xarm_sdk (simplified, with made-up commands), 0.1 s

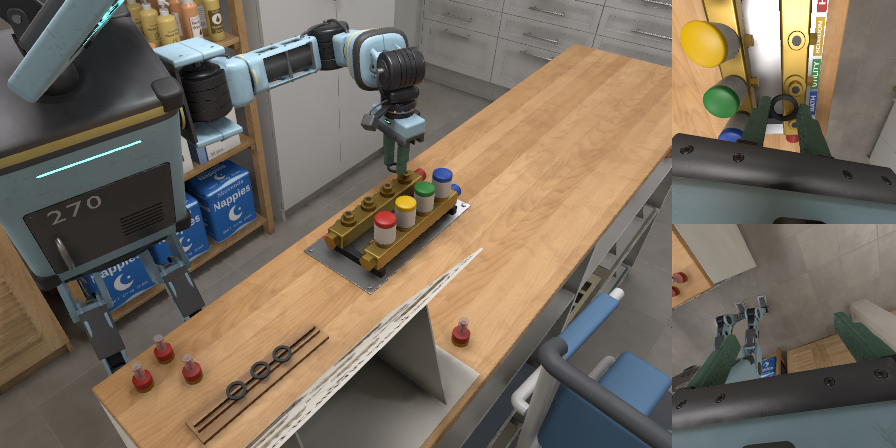R 307 -394 344, 0 0 -100, 0 -100 0, 110. L 321 529 147, 0 0 -100, -100 6 0, 31. Base. Camera 989 -93 763, -62 43 -65, 59 80 -3
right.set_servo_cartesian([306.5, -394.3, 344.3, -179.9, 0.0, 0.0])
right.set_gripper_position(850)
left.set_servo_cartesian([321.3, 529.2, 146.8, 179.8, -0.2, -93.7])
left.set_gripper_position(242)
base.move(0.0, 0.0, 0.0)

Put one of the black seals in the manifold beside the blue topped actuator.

right.set_servo_cartesian([306.8, -394.2, 344.6, -180.0, 0.0, 0.0])
left.set_servo_cartesian([299.9, 573.0, 129.8, 179.9, -0.2, -94.2])
left.set_gripper_position(4)
base.move(-0.1, 0.1, 0.0)
